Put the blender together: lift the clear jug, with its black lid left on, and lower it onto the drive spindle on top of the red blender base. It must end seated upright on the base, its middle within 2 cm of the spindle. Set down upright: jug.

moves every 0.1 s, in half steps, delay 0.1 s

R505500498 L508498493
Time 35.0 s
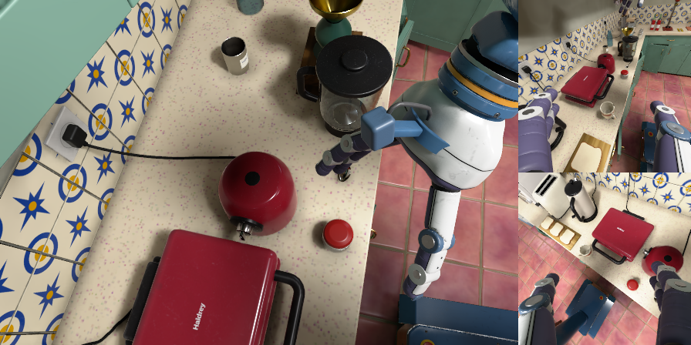C567 R519592276460584464459519589126t500425646i512574647m488574647e628535282 L507608164482546587598515512126t500575645i512426647m488426647e599561092

Rt500498499i500503499m500503499
R504496500t500490494i500510495m500510495
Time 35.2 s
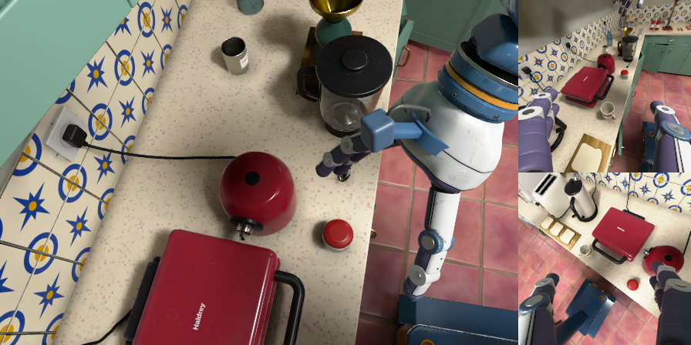C567 R519592277460584464459519589126t500425646i512574647m488574647e628535282 L507608164482547587598515512126t500575645i512426647m488426647e599561092

Rt500481487i500520488m500520488
Rt500477483i500524484m500524484
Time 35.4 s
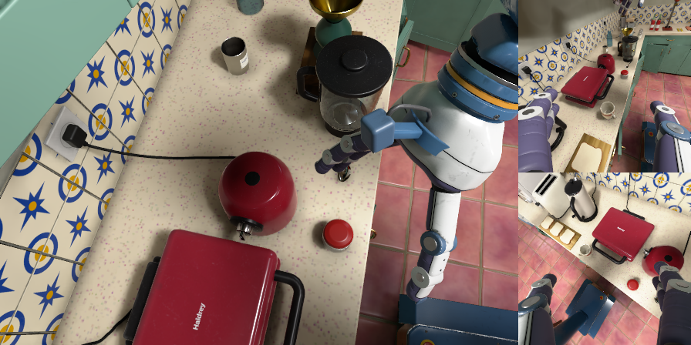C567 R519592277460584464459519589126t500422644i512577645m488577645e628535282 L507608164482547587598515512126t500575645i512426647m488426647e599561092

Rt500482485i500519486m500519486
Rt500490491
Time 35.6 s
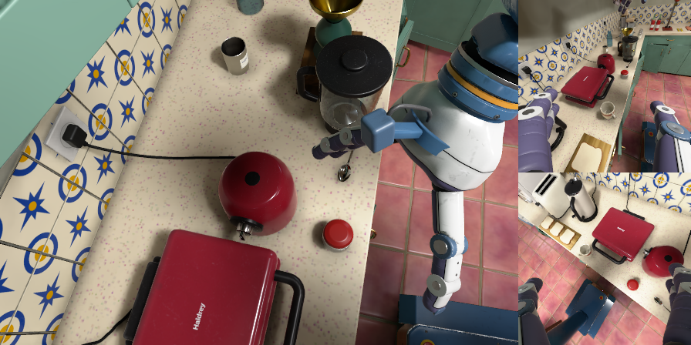C567 R519592277460584464459519589126t500408634i512591637m488591637e628535282 L507608164482547587598515512126t500575645i512426647m488426647e599561092

Ri500505496m500505496
hold
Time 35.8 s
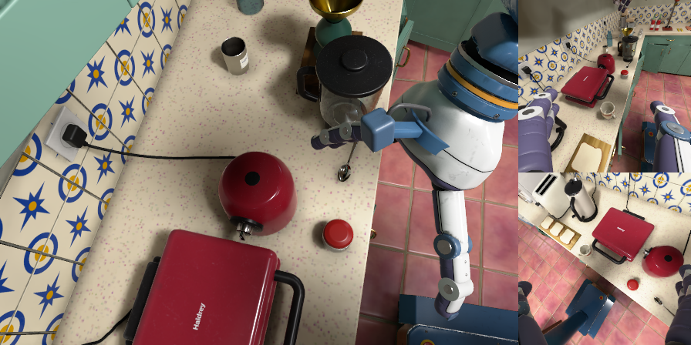C567 R519592277460584464459519589126t500399626i512600630m488600630e628535282 L507608164482547587598515512126t500575645i512426647m488426647e599561092

Rt500501501i500499500m500499500
R500508504499502502500t500505505i500494504m500494504
R491522511499506506500
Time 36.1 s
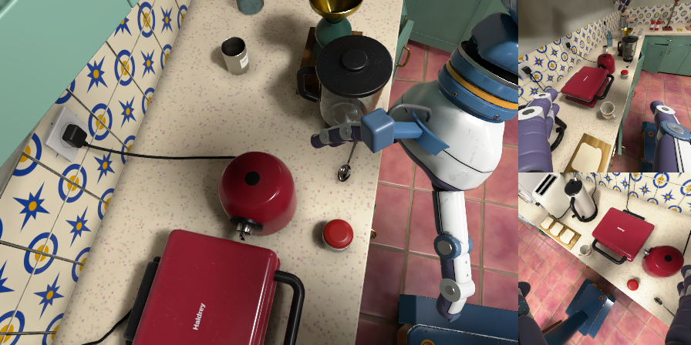C567 R519592277460584464459519589126t500398626i512600630m488600630e628535282 L507608164482547587598515512126t500575645i512426647m488426647e599561092

R482542520499514511500t500505504i500495503m500495503
R476562528497520514500t500504502i500498501m500498501
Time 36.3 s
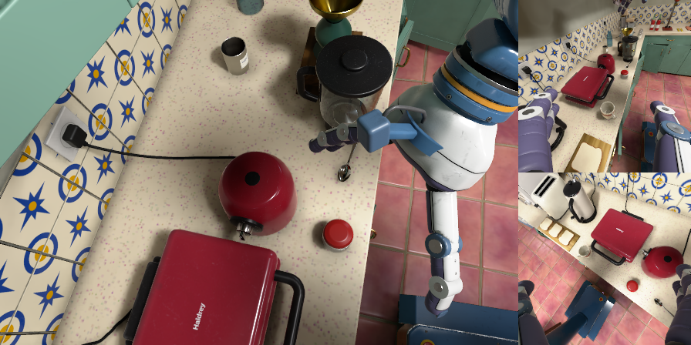C567 R518594278457583464460519590126t500402629i512596632m488596632e628535283 L507608164482547587598515512126t500575645i512426647m488426647e599561092

R473578536497526517500t500511507i500492505m500492505
R476584539500530521500t500504503i500497502m500497502
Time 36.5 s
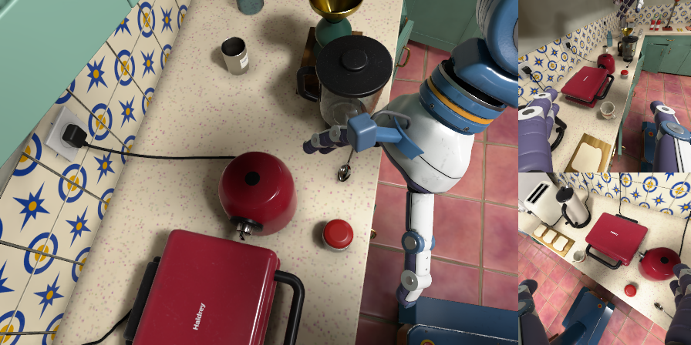C567 R514601280451580466466518592126t500404631i512594634m488594634e627536286 L507608164482547587598515512126t500575645i512426647m488426647e599561092

R485582544502534522500t500511507i500491505m500491505
R497576546503534520500t500497498i500502498m500502498
